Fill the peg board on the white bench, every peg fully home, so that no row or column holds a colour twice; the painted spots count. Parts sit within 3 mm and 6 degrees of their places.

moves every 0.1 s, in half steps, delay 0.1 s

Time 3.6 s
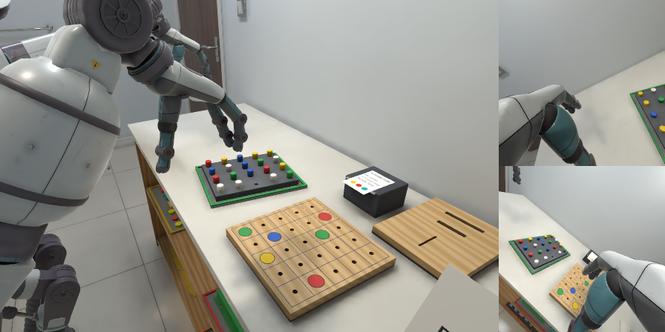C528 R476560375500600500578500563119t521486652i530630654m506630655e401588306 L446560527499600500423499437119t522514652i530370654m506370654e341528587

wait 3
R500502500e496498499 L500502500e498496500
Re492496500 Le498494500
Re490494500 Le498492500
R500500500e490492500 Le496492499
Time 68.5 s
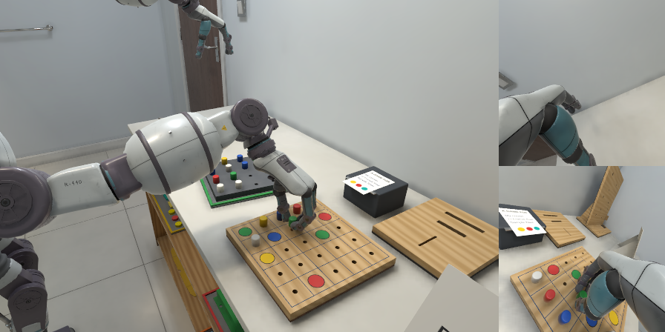C528 R521615396500600501577500436010t521543653i533572654m508573654e397575362 L464545569500600500423500437119t522514652i530370654m506370654e330479574

R500522500t500509498i500497499m500495498
hold
Rt501510497m500494498
Rt501511497i499496499
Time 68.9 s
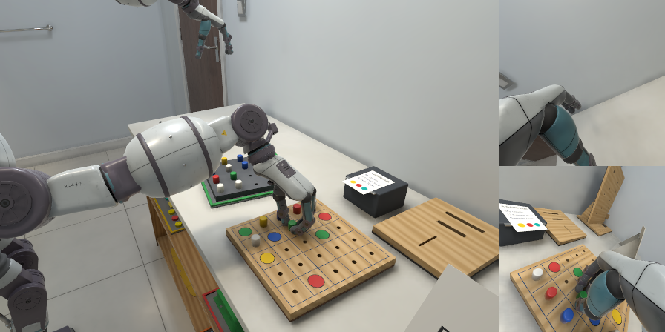C528 R520618396500600501577500436010t521543653i534572654m509573654e396575362 L464545569500600500423500437119t522514652i530370654m506370654e330479574

Rt501512496m500493497
Rt500506498i499498499m500496498
Rt500499500i501500500m500499500
Ri500501500m500501500
R500502502i500501500
Rt500499500i500502500m500501500
Rm500501500
Rt500496500i500504500m500504500
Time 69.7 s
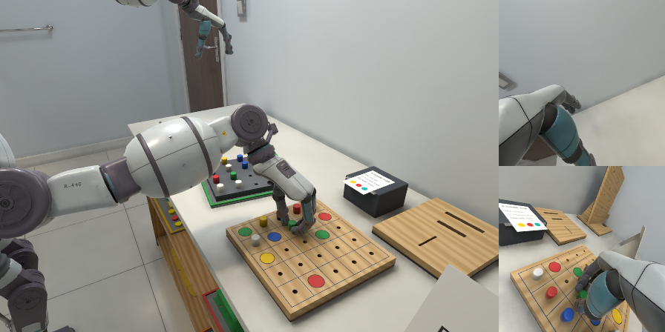C528 R520618397500600501577500436013t521541653i534574654m509575654e396575362 L464545568500600500423500437119t522514652i530370654m506370654e330479574

Rt500495500i500503500m500504500
Ri500501500m500504500
Rt500496500m500501500
R500494500
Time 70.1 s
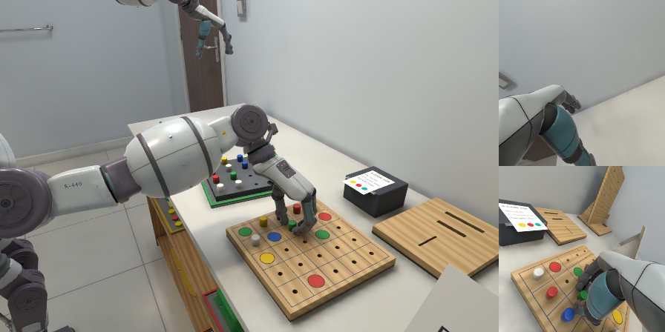C528 R521618397500600501577500436020t521537653i534577654m509579654e396575362 L464545569500600500423500437119t522514652i530370654m506370654e330479574

R500480500
R500460502t500500501i500501500
R501442506t500501500i500502500
R499438523
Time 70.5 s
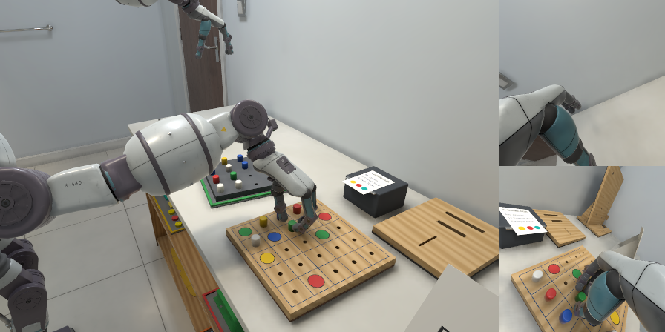C528 R521613397501600501577500436022t521535653i534577654m509579654e398574362 L464545569500600500423500437119t522514652i530370654m506370654e330479574

R496438548498498502500i500502501
R493452577498494502500
R494468597500494500500e524494548
R492488608500494500500
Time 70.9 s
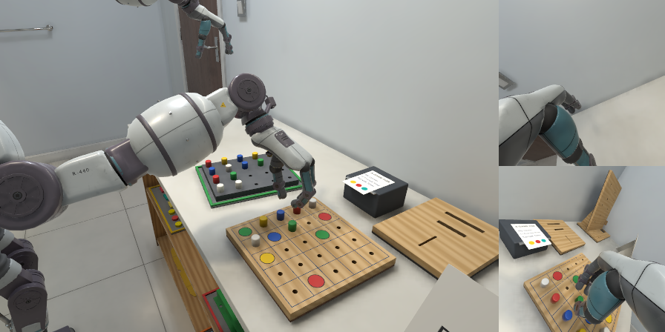C528 R520602408500600500578500438022t521536653i534579655m509579654e402573369 L464545568500600500423500437119t522514652i530370654m506370654e330479574

R492496612500492500500
R491498614500492502500
R491500612500492500500
R491498614500492500500t500500501
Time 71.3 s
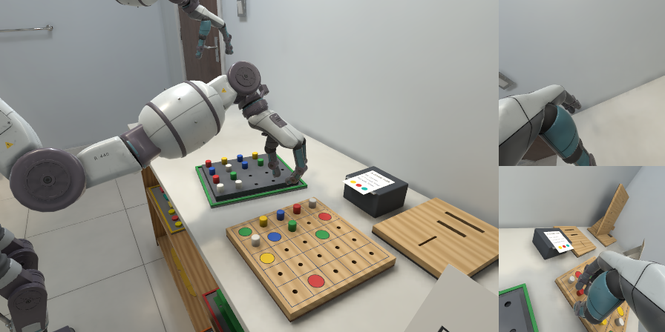C528 R518601431500600500581500441022t521536653i534579655m509579654e405573383 L464545568499600500423500437119t522514652i530370654m506370654e330479574

R491502612500492500500
R493498614502494500500e515490571
R492500612502494500500
R492498612500492500500
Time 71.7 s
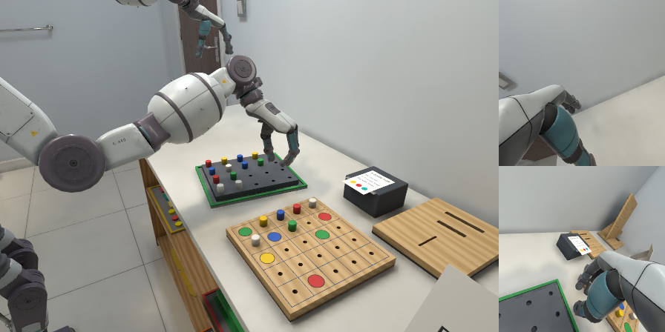C528 R516601453500600500584500445023t521536654i534579655m509579654e408571397 L464545569499600500423500437119t522514652i530370654m506370654e330479574

R491498612500492500500
R491500614500492500500
R491502614502492500500
R492504608502492498500
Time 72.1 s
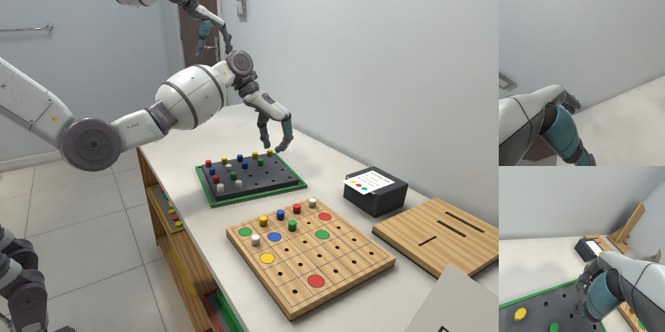C528 R514601476499600500587500450022t521536654i534579655m509579654e409568414 L464545569500600500423500437119t522514652i530370654m506370654e330479574

R492512598500494498500
R494524579500494500500
R496534560502494500500
R497538535
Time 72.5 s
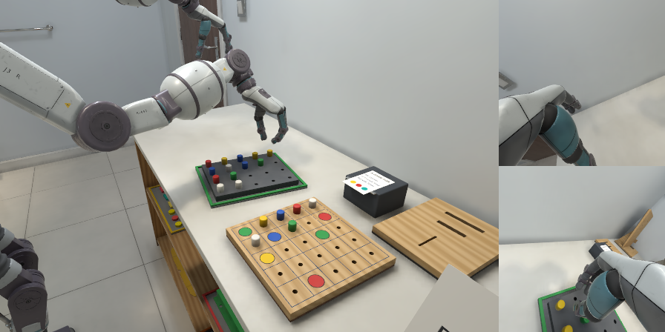C528 R513604495499600500589500454022t521536654i534579655m509579654e409564426 L464545569500600500423500437119t522514652i530370654m506370654e330479574

R497536517
R501524504
R500516500
R500508500e503500493
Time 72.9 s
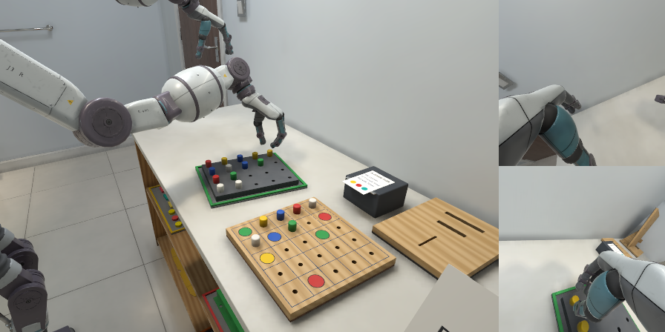C528 R513610498500600500589500455022t521536654i534579655m509579654e408564428 L464545568500600500423500437119t522514652i530370654m506370654e330479574

hold
hold
hold
R500518500
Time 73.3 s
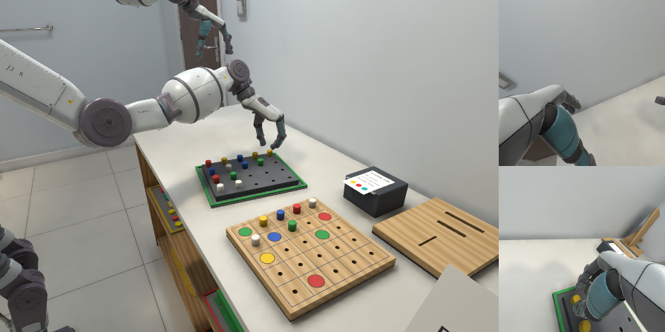C528 R513611498500600501589500455022t521536654i534579655m509579654e408564427 L464545569500600500423500437119t522514652i530370654m506370654e330479574

R500534502
R500540502
R500528502
R500516500
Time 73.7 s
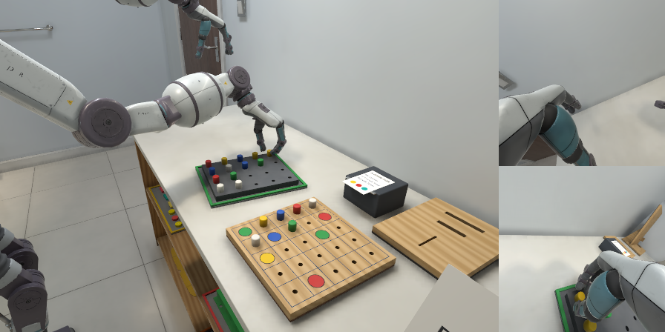C528 R513617499500600501589500455022t521536654i534579655m509579654e407564428 L464545569500600500423500437119t522514652i530370654m506370654e330479574

R500510500
R500504500
hold
hold
Rt500505500i500496500m500497501
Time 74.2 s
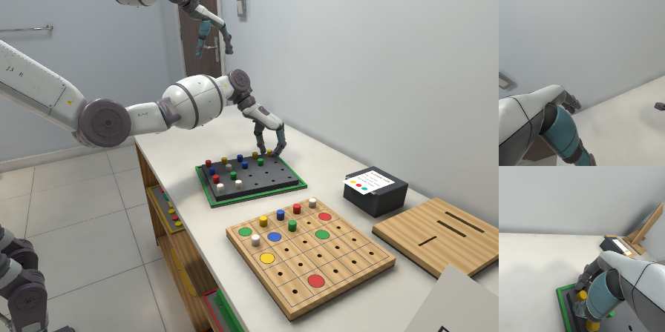C528 R513618499500600501589500455022t521536654i534579655m509579654e407565428 L464545569500600500423500437119t522514652i530370654m506370654e330479574

Rt500507500i500494500m500496501
Ri500494500m500495500
Rt501504499i499497499m500498499
Rt501508497i499496498m500496498
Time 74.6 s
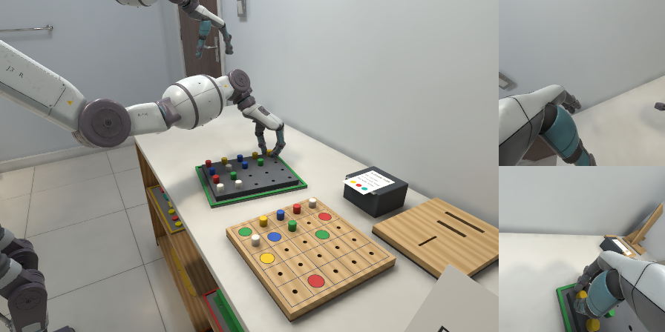C528 R513618499500600501589500455012t521542654i534574655m509575655e407565428 L464545569500600500423500437119t522514652i530370654m506370654e330479574

Rt501511496i499496498m500495497
R500494500t500508497m500496498
R500484500t500509497i499496499m500495498
R500470500t501511497i499495499m500494498
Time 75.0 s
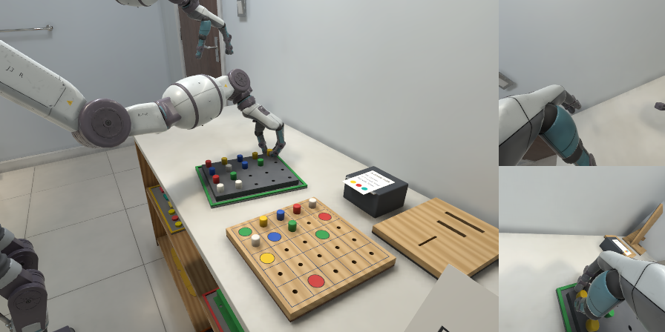C528 R513617499500600501589500455010t521544652i534573654m509575654e407565428 L464545569500600500423500437119t522514652i530370654m506370654e330479574

R500456500t501512497
R500446492i499494498
R504436479498502500500t501511497i499495498
R508442451498504500500
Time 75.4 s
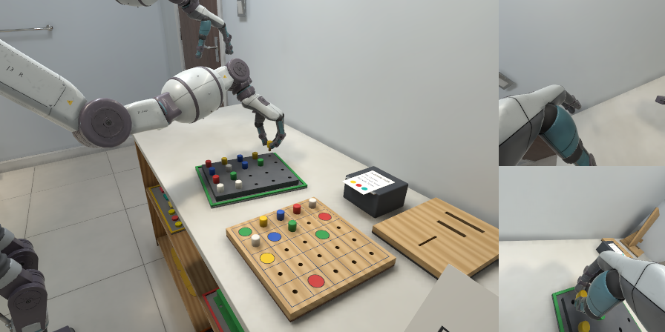C528 R513607497500600501589500455010t522544653i534573654m509575654e408564426 L464545569500600500423500437119t522514652i530370654m506370654e330479574

R516456421500506502500
R520478398500506502500e510514429
R522490391500508500500e509514425
R522498389498508500500t500509497
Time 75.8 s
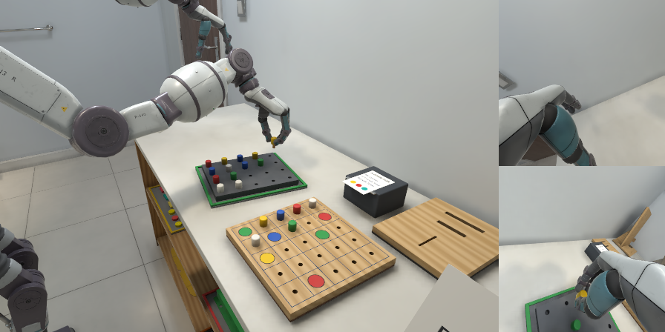C528 R517600479501600501587500451010t522544653i534573654m509575654e410567413 L464545568500600500423500437119t522514652i530370654m506370654e330479574

R520500392500508502500t500507498i499497499m500495498
R520500392500506502500
R522500391500508500500
R522502389498508500500
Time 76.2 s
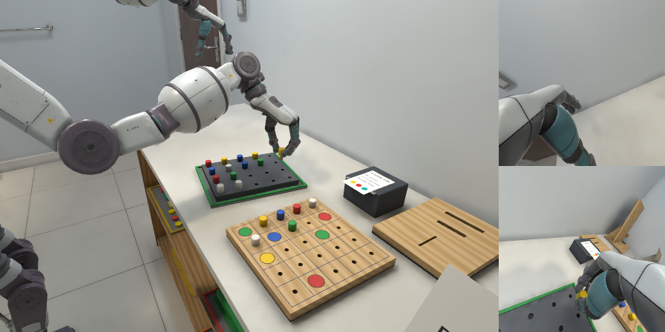C528 R521600457500600501584500446010t521544653i533573654m509575654e410569400 L464545569500600500423500437119t522514652i530370654m506370654e330479574

R520502390498508500500e502502428
R520500390498506500500
R520502390500508500500
R520500392500508500500
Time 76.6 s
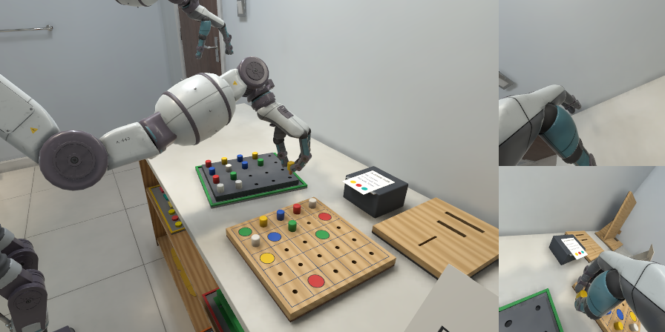C528 R525601435500600500582500442010t521544653i533573654m509575654e410570386 L464545568500600500423500437119t522514652i530370654m506370654e330479574

R522500391500508500500
R521502396498506500500
R519504404500506500500
R515510415500506500500
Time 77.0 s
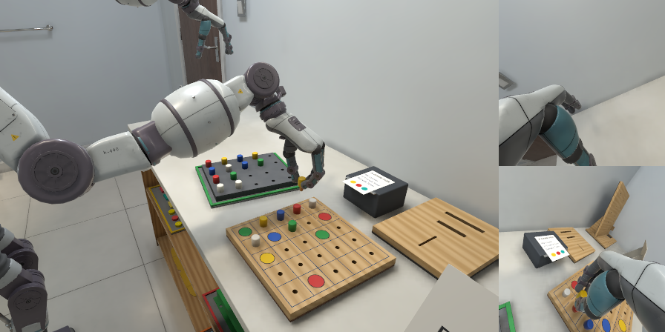C528 R529601414500600500579500438010t521544653i533573654m509575654e409569375 L464545569500600500423500437119t522514652i530370654m506370654e330479574

R513516432500506500500e496494462
R508520451
R505522474
R502520489
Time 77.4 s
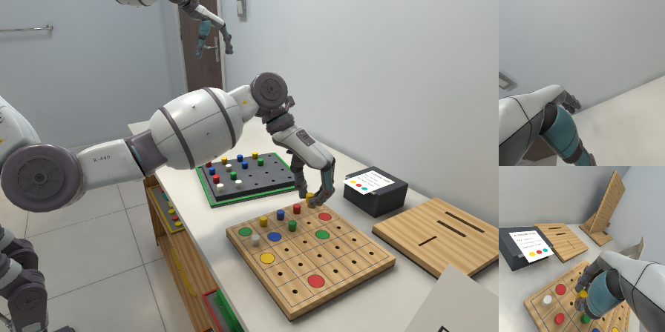C528 R531605403500600501577501436010t521544653i533573654m509575654e408568369 L464545568500600500423500437119t522514652i530370654m506370654e330479574

R502516498
R502508500
R500504500
hold
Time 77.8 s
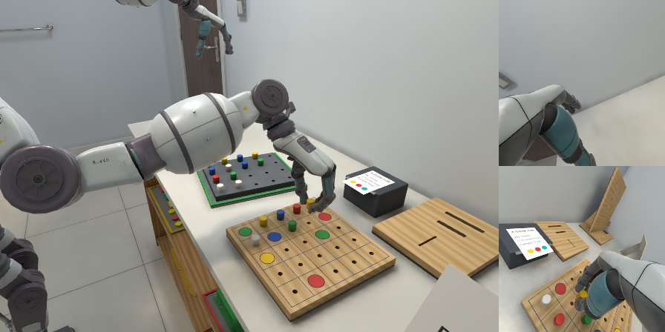C528 R532607402500600500577500436010t521544653i533573654m509575654e408569369 L464545569500600500423500437119t522514652i530370654m506370654e330479574

hold
hold
R498516500
R498532500
R498540500
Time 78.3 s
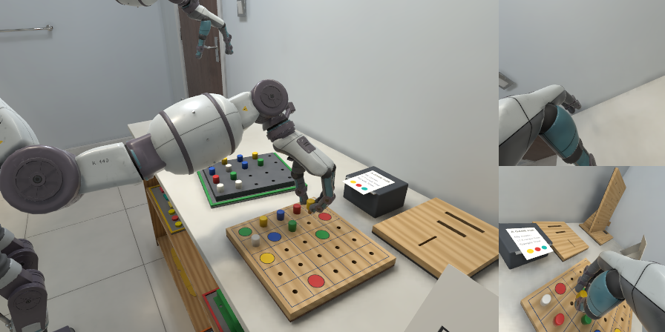C528 R531609402500600500577500436010t521544653i533573654m509575654e407569369 L464545569500600500423500437119t522514652i530370654m506370654e330479574

R500530500t499508498i500497499
R500520500
R498512500
hold
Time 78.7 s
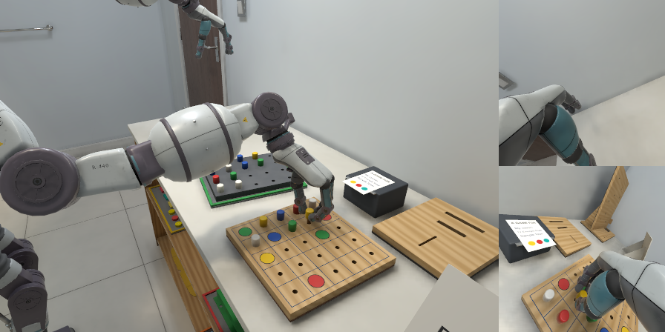C528 R531614402500600500577500436010t521544653i534573654m509575654e406570370 L464545569500600500423500437119t522514652i530370654m506370654e330479574

R500502500
hold
hold
hold
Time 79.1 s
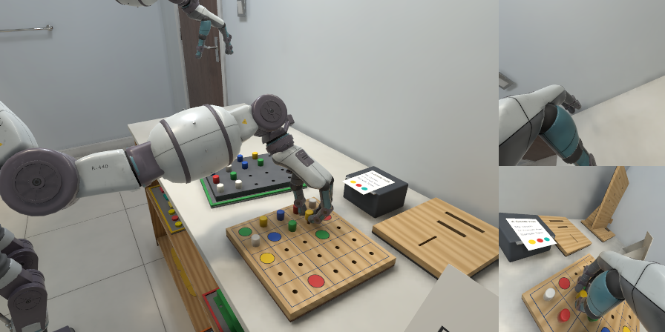C528 R531615402500600500577500436010t521544653i534573654m509575654e406570370 L464545569500600500423500437119t522514652i530370654m506370654e330479574

R500514500
R500524500
R498524500
R500508500
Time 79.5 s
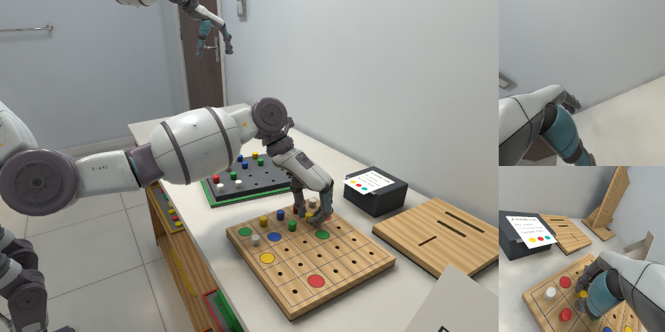C528 R531618402500600500577500436010t521544653i534573654m509575654e405571371 L464545569500600500423500437119t522514652i530370654m506370654e330479574

Rt500509497
R500502500t500510497m499494498
hold
Rt500505499i500498500m500497499
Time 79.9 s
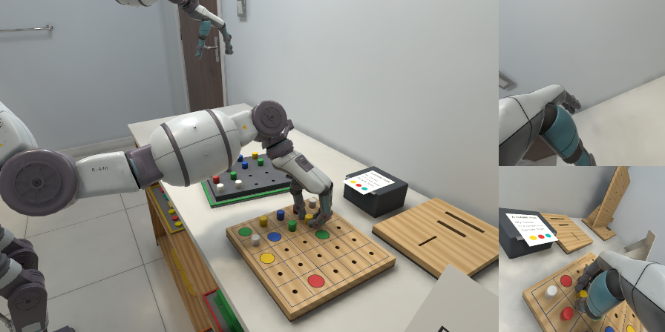C528 R531618402500600500577500436010t521544653i534573654m508575654e405571371 L464545569500600500423500437119t522514652i530370654m506370654e330479574

Rt500499500i500499500m501500500
Ri500501500m501501500
Rt500499500m500501500
Ri500502500m500501500
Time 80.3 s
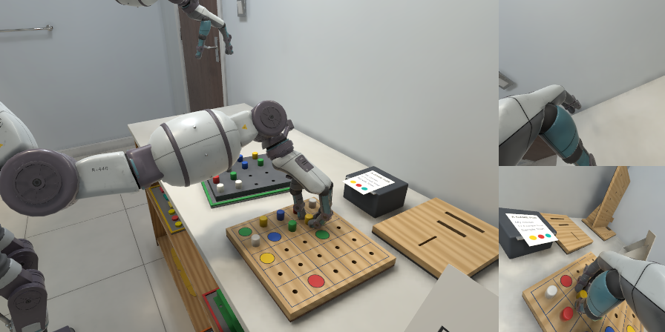C528 R531618402500600500577500436013t521542653i534574654m509576655e405571371 L464545568500600500423500437119t522514652i530370654m506370654e330479574

Rt500499500m500501500
Rt500496500i500504500m500504500
Rt500495500m500505500
Rt500495500
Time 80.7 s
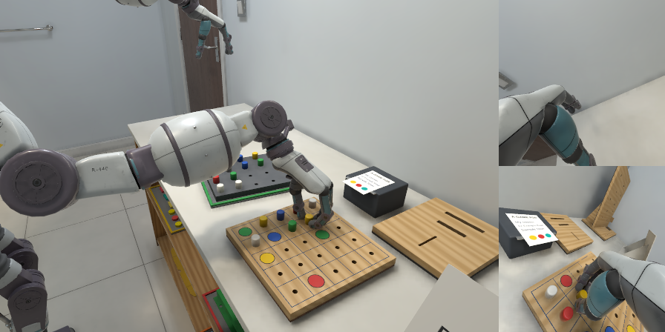C528 R531618402500600500577500436019t521540653i534577654m509580654e405571371 L464545569500600500423500437119t522514652i530370654m506370654e330479574

Rt500496500m500502500
R500494500
R500480500
R500462502m500499500
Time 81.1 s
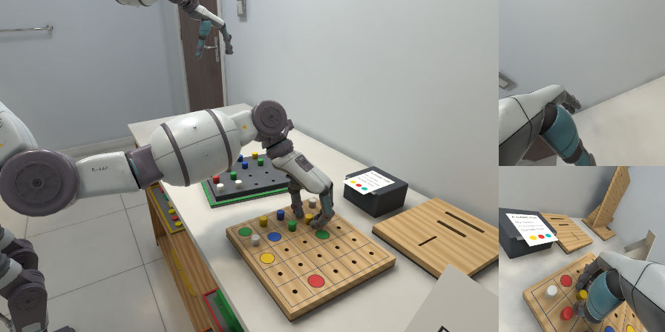C528 R531617402500600500577500436024t521536653i534578654m509582654e405571370 L464545569500600500423500437119t522514652i530370654m506370654e330479574

R496446503t500501500m500498500
R484440513
R469440529500498500500e498500492
R451452549500494500500m500499500
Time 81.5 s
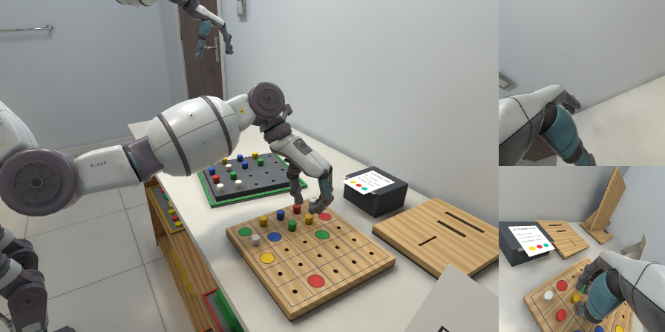C528 R528605405501600501577500437022t521537653i534578654m509580654e406570369 L464545569500600500423500437119t522514652i530370654m506370654e330479574

R437466562500492502500
R427484572500490502500i499501500
R426494575498488502500
R424500577498488502500
